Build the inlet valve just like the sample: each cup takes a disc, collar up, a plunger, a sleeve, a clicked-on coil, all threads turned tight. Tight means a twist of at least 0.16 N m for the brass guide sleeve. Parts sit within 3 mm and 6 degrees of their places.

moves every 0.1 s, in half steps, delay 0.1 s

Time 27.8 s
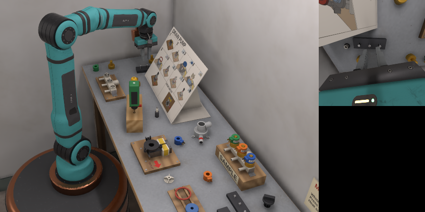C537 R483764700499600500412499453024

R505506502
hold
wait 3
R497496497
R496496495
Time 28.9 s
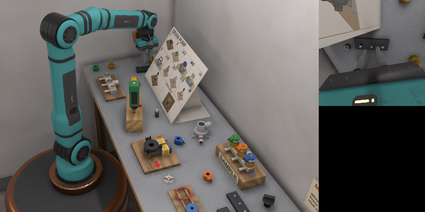C537 R484766700500600500412500453024

R503534497
R503546497
R501542497
R499530498
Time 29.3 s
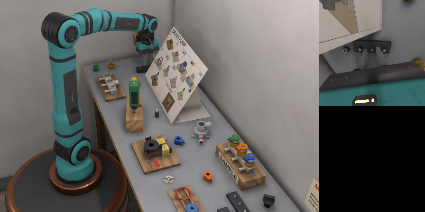C537 R484771700500600500412500453024

R497520499
hold
R499502498
hold
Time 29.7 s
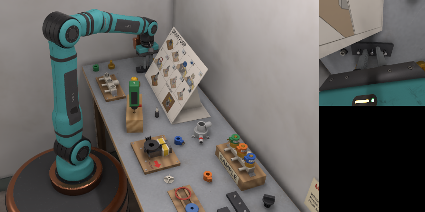C537 R484775700500600500412500453024

R499498498500498500476
hold
hold
hold
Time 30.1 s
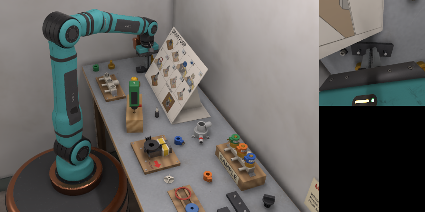C537 R484775700500600500412500452006

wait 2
R499480498
R497458497
R485426489
R466404479
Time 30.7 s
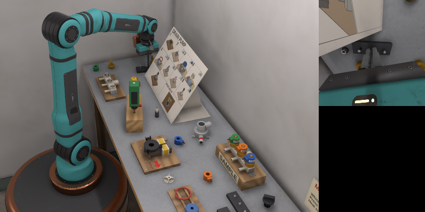C537 R484771700500600500412500452006

R434396460
R405402441
R381426423500502500500
R366452412
